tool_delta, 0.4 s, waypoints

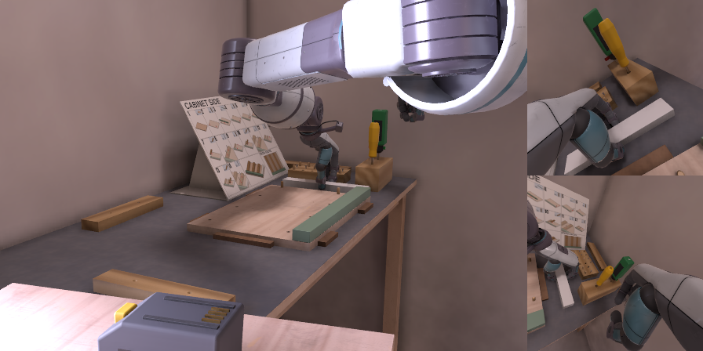R 405 196 1597, 0 100 0, -19 1 98, 5, tips 24 40 133, 26 77 136, 9 54 93. L 183 386 1671, 0 100 0, -44 0 -90, 30, tips 22 -32 152, 31 -82 154, 6 -83 154. Base. Camera 1259, 0 21 98, 100 0 0

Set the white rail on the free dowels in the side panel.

R500500500500500500501t500499500i500501499m500500498 L500500484500500500485t503468489i499520493m500512496 B500500500
